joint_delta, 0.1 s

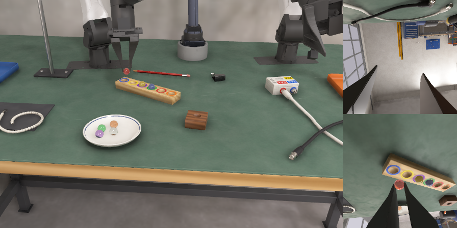R joints 30 -28 140 47 100 24, 237 -211 59, 40 3 -92, -7 100 0, 15. L joints 6 -56 166 -9 95 -15, 344 298 137, 98 -1 -19, 6 96 27, 75. Camera 1084 -170 395, -87 8 -49, 9 100 1

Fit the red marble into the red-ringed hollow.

R542537465465502477490
